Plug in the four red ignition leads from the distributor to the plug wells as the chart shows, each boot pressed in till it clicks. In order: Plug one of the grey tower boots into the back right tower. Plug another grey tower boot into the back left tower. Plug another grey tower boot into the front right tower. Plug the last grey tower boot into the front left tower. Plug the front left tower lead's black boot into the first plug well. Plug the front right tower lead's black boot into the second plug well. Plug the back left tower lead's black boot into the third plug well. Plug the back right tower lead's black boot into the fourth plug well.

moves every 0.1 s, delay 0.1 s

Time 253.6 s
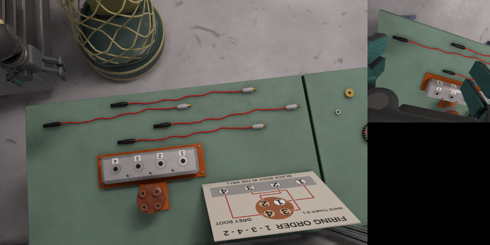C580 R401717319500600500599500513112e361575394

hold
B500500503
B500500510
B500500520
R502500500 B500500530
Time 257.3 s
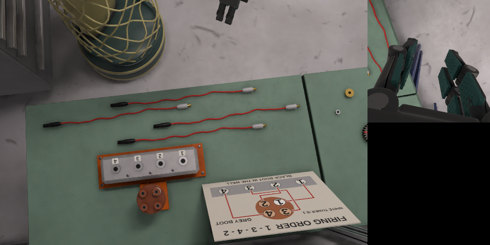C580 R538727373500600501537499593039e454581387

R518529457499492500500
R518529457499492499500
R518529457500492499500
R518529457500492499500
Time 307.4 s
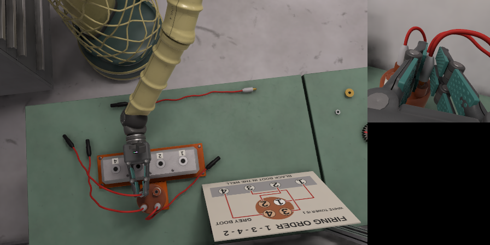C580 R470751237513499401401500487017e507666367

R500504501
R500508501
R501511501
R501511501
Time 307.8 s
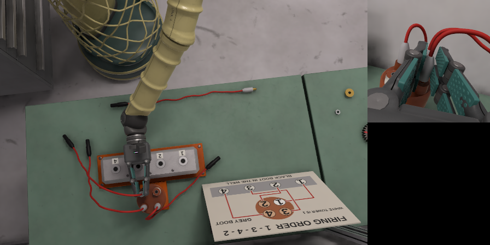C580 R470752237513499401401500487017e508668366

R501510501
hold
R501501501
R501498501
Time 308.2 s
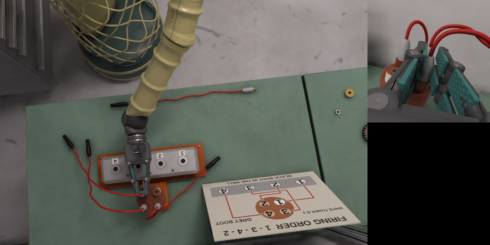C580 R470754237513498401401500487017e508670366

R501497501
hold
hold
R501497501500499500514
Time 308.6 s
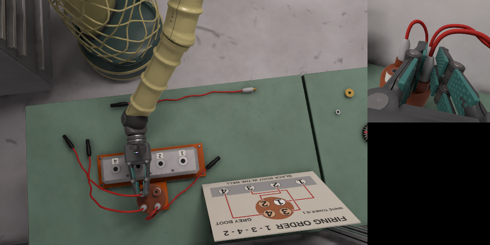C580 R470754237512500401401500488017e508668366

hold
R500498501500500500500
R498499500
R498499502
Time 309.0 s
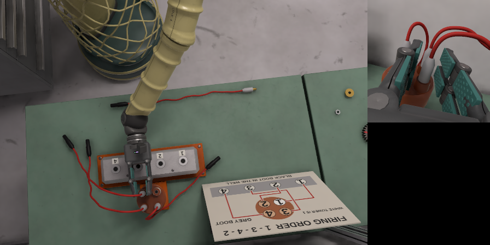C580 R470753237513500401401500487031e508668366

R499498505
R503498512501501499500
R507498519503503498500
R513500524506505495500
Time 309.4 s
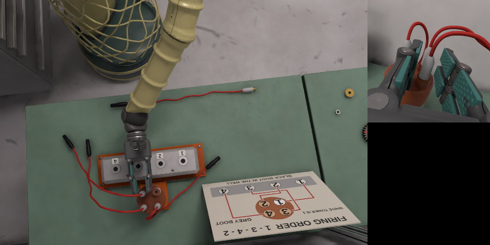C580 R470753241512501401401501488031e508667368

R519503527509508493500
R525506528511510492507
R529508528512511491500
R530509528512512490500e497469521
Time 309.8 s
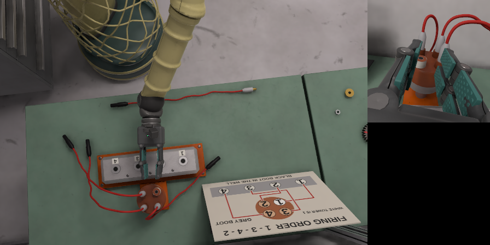C580 R479755252501514401401512501037e510656379

R530509528513512490500e491464512
R531509528513511490500e486462504
R531510528513511490500e483464496
R530510528513511491500e485470497
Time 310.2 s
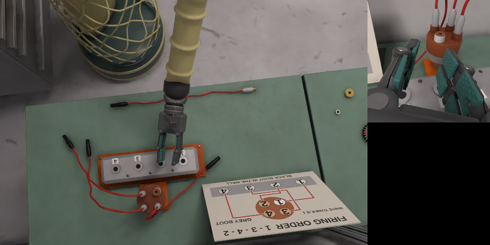C580 R492759265487533406405525521038e507641385

R531509528513512490500e487475498
R530509528513512490500
R531509528513511490500
R530510528514511490500
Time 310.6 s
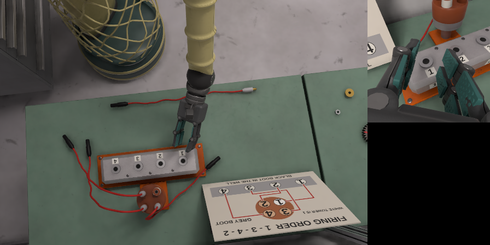C580 R506763278478552417415532542038e501630384

R529510527514511490500
R529510527513511490500
R531510528513512490500
R531509528513512490500
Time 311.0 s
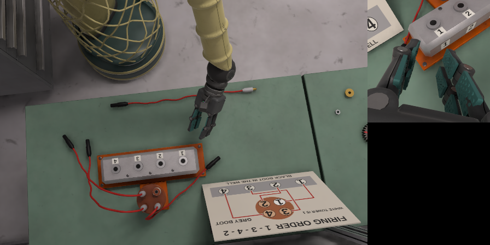C580 R519767290475570433429533562038e493623375

R530509528513511490500
R530509528513511490500
R530509528513512490500
R530510528513512490500
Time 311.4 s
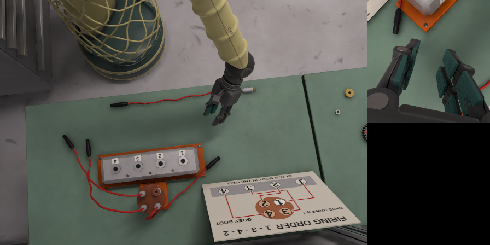C580 R532771303477585452446529579038e487622364

R530510528513511490500
R530510528513511490500e488511472
R530510528513512489500
R529510527513512490500
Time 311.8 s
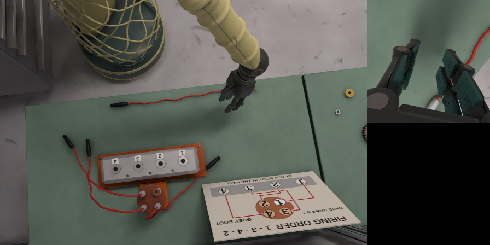C580 R546775316483595473464520591038e483626354

R530509528513511490500
R529509527512510490500
R525509524511510491500
R518508517509507493500
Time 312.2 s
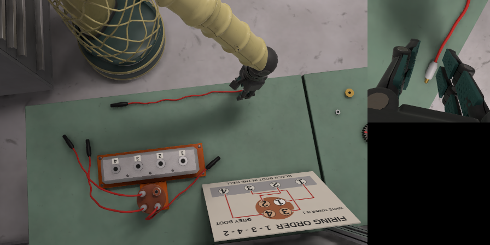C580 R559779328495600492481507598038e481632346

R510507510506504496500
R505504504503503498500
R502502502501501499500
hold
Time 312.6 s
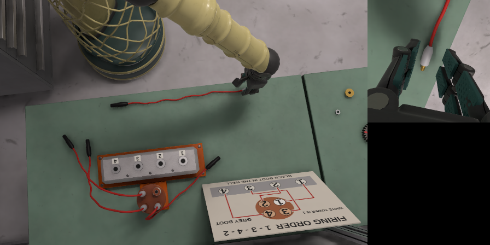C580 R563781332499600500488500599038e480637342

hold
hold
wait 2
R499500500
hold
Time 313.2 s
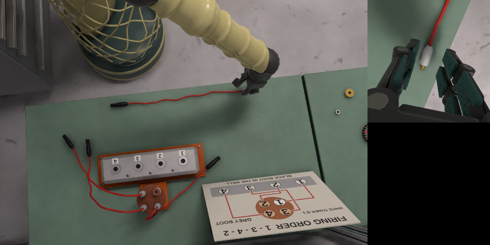C580 R563781332500600500487500599038e480637342

R499500499
hold
hold
R500507501500501500490
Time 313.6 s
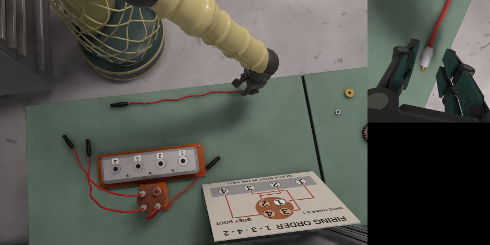C580 R563781331500600500487500599038e480637342

R500515501
R501523501500501500500
R501524501e507517498
R499521501e505514498
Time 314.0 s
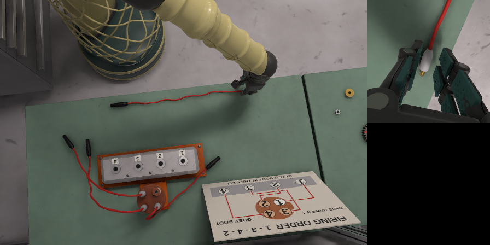C580 R563787332500600500488500599028e482641342

R500513500e504510499
R500506501e502505500
Re500501500
R501499501
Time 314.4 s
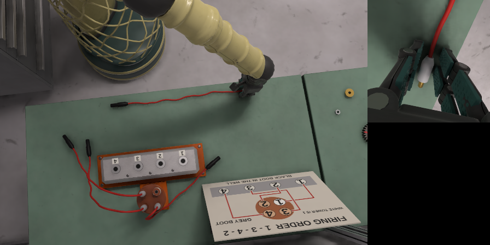C580 R563794332499600500488500599028e484646341

R501499501500500500472
hold
R499499500
hold
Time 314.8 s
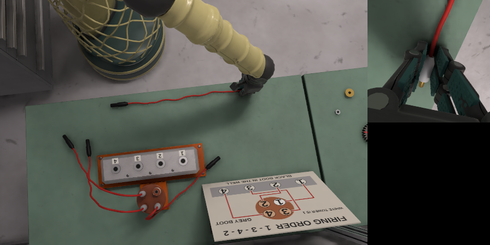C580 R563794332500600500488500599017e484646341

hold
R500500500
hold
hold
hold
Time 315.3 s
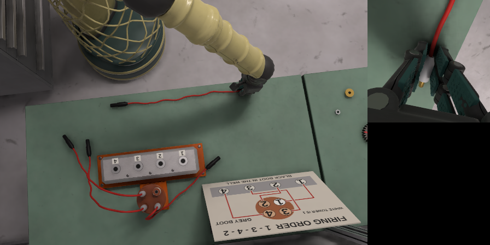C580 R563794332500600500488500599017e484646341

hold
hold
R501499501
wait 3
R499496500
R498492498499500501500
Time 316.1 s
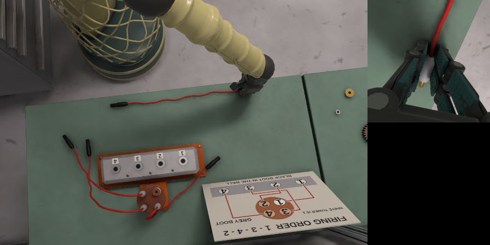C580 R563793332500600500488500599017e484646341

R493487493496497503500
R486484486494494505500
R479483479491492507500
R475484474489490509500
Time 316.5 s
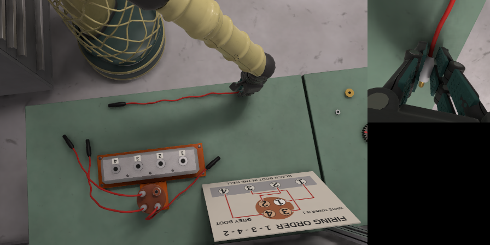C580 R560789329496600495484504599017e484641343

R474486472487489510500
R473486471487489511500e507485520
R473485471487489511500e507486520
R472485470487488511500e508487522
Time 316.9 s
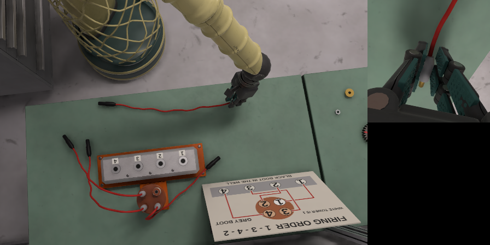C580 R549782317485596476467518593017e485633351

R472485471487488511500e510488525
R473484472487489511500e510490526
R473484472486489510500e512492527
R473486472486489510500
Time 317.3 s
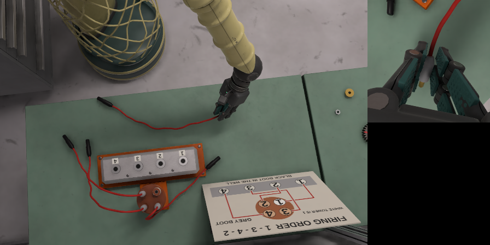C580 R537776304477587456449528581017e488627360

R474485471487489511500
R474485471487489511500
R473485471487488510500
R473484472487488510500e518507531
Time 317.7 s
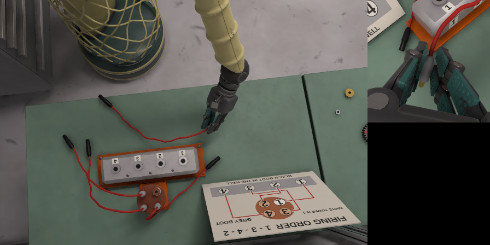C580 R525770291474573436432533565017e493626371

R473484472487489510500e519512531
R474485472486489511500e522518532
R474485473486488511500e519519525
R474485472487488510500e510513509
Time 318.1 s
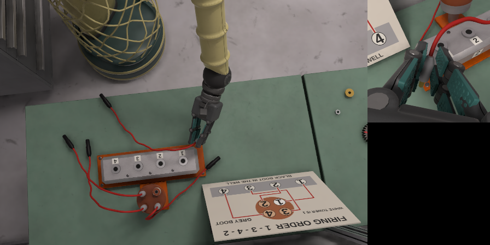C580 R514763278477555420417532546017e501630384

R473485472487489510500e508515502
R473486472487489510500e510519502
R475485472487488511500e509520498
R475485473487488511500
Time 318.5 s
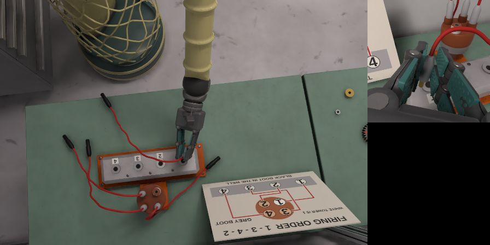C580 R502757265485536408407526525017e505637386

R473485472487488510500
R473486472487488509500
R473487472487489510500
R475487473488489510500
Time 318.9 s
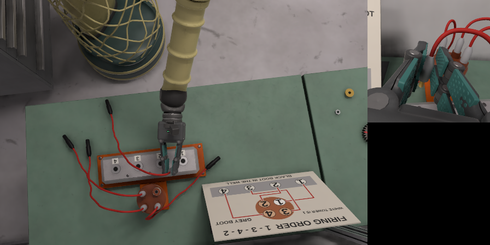C580 R491750253498517401401514504017e507644381

R480490475490490508500
R484494478492493506500
R491499484495496503500
R496501491497498502500
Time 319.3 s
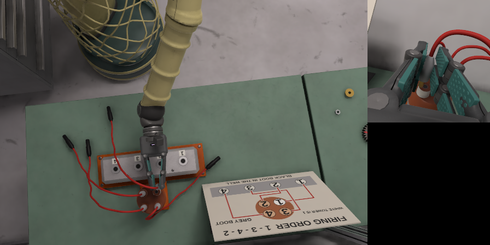C580 R482746241511502401401501489017e506653371

R499500497
hold
hold
R500500500
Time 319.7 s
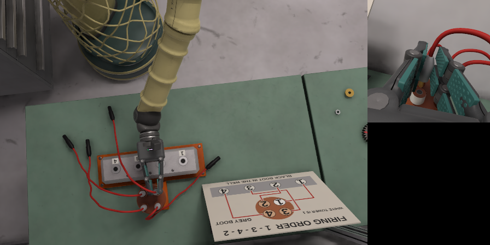C580 R481746239513500401401499487017e506656369

hold
hold
R501499501
hold
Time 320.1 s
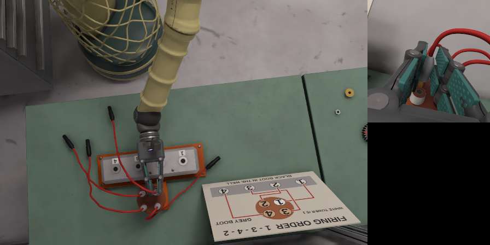C580 R481746239513500401401499487017e506656369

hold
hold
R499502500
R498505500499500500500
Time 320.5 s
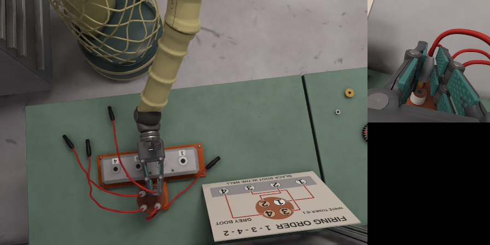C580 R481746239513500401401499487017e506656369

R498507500
R499508500499500500500
R500507500
R499506500
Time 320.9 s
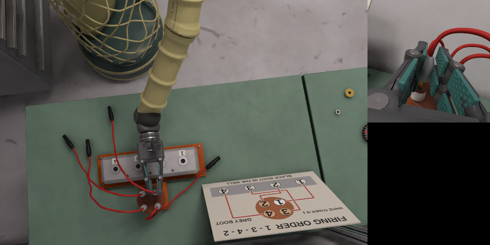C580 R481749238513499401401499487017e506659368

R498504501
R499502501
hold
hold
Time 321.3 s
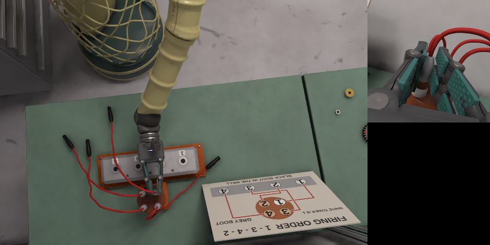C580 R481751238513498401401500487017e507661367

hold
hold
R499504501
R499508501
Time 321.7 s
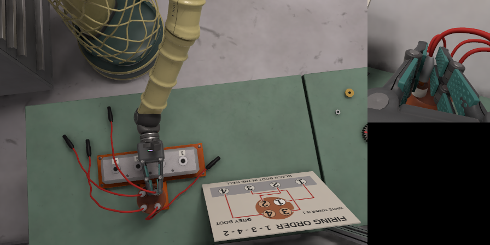C580 R481751238513498401401500487017e506661367

R499511500
R499511500
R499510500
hold
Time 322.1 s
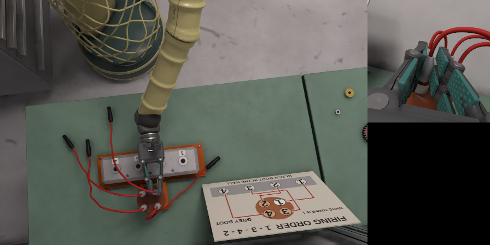C580 R481753238513497401401500487017e507664366

R499501500
R499498500
R499497501
R499497501
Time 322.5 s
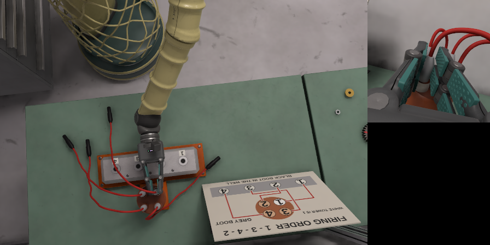C580 R481754238513498401401500487017e507663366

hold
hold
hold
R499497501500500500515
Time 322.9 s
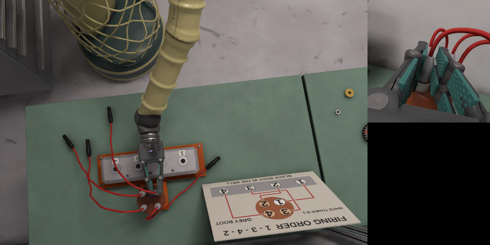C580 R481754238513499401401500487017e507663366

hold
hold
R501499501
R502499503
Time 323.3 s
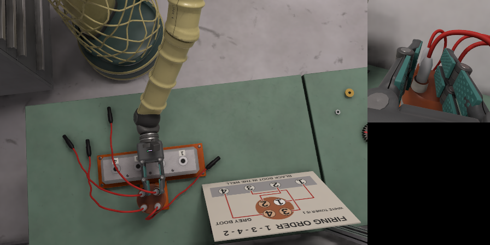C580 R480753238513499401401500487032e506663366

R501498506
R498498513502500500500
R495501520505500501500
R494506524509500502500
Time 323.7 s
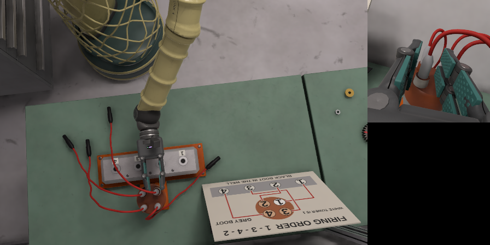C580 R480753242513501401401500487032e507661368

R492513526514499503500
R490517527517499503506
R488520527519499503500
R485519527520499503500
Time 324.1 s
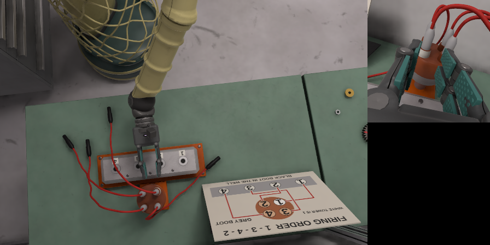C580 R476759254514522403401498485037e505651371

R481516528520499503500
R479512526518499503500e471460481
R481509521515499503500e461458471
R484508517513499503500e445454458
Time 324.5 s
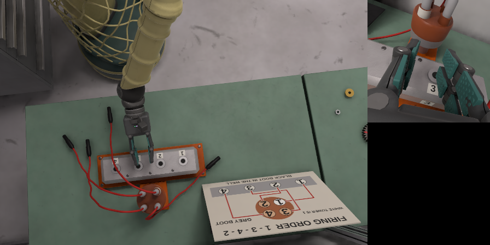C580 R468765265514547413401498483038e496636366

R485508517513499502500e433454451
R482508520514499502500e425458450
R480509524516499502500e424465456
R479510527517499502500e428472464
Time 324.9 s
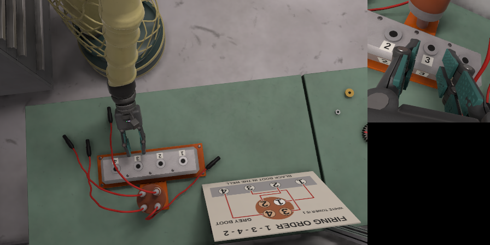C580 R461769273512564424402497482038e471618347

R476510529519499503500e434477471
R473511530520499503500e441481478
R472511530520498503500e444486481
R472510530520498503500e447489484
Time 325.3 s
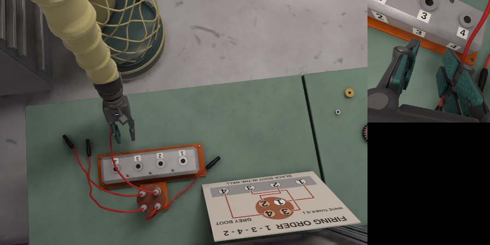C580 R450774286510582444402498480038e444607335

R472508531520499504500e453491487
R472508530519499504500e461494490
R474508525517499503500e472497493
R481507519513500502500e485500496
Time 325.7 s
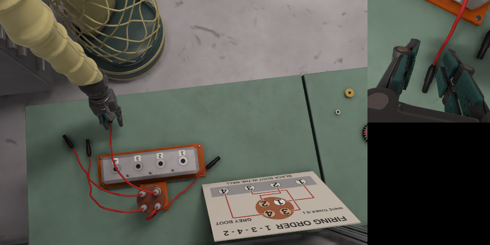C580 R438777299506595469403499477038e423604329

R488505512509500501500e494501497
R494503506505500501500e499501498
hold
hold
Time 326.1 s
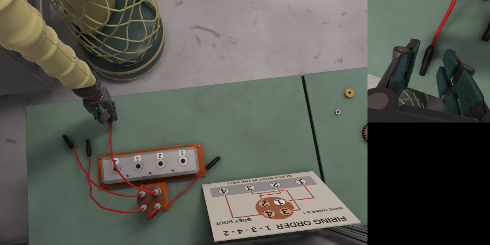C580 R433779303505598480403500477038e418604327

hold
hold
R500503499500500500490
R500508498500501500500
R500516497e491516484
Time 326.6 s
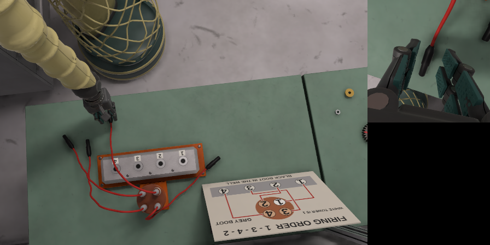C580 R433780303505598480403500477032e419604327

R500521496500501500500e485522478
R500522496e484523478
R500519496500501499500e485521481
R501513498e487515487
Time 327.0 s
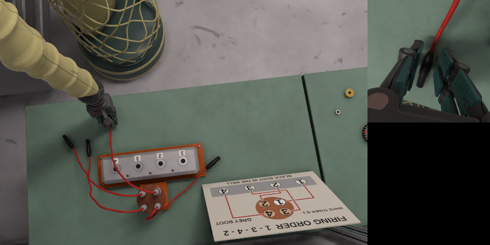C580 R433790301504598481402500479028e414613319

R501507500e490509492
R499502500e494504496
R499500500e497501498
Re498500500
